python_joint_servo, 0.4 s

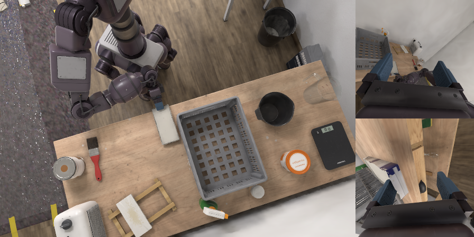R joints 14 52 -49 125 0 -99 12, 421 -310 881, 47 -46 -75, -54 52 -66, 94. L joints 62 30 -14 129 -108 62 43, 446 -13 1437, 26 -96 -7, -87 -27 41, 94. Torso joints 297. Camera 633 -509 2096, -6 14 -99, 89 46 1
right.servo_j([0.237, 0.904, -0.853, 2.187, 0.008, -1.722, 0.215])
right.gripper.move(0.094)
left.servo_j([1.090, 0.527, -0.245, 2.251, -1.891, 1.078, 0.749])
left.gripper.move(0.094)
torso.move(0.297)

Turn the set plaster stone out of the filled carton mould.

right.servo_j([0.220, 0.864, -0.890, 2.230, -0.031, -1.784, 0.230])
